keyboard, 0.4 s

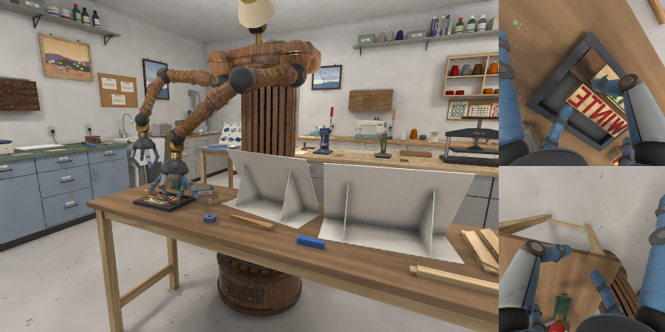R -648 329 1589, 0 100 0, 86 0 52, 58, tips 0 -39 179, 147 0 157, 0 39 179, -146 0 157. L -366 395 1188, -7 99 -15, -45 -16 -88, 58, tips 0 39 179, 144 0 159, 0 -39 179, -144 0 159. Base. Camera 1236, 0 20 98, 100 0 0

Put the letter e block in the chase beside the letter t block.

L> d1 w3 index 1 0 -1
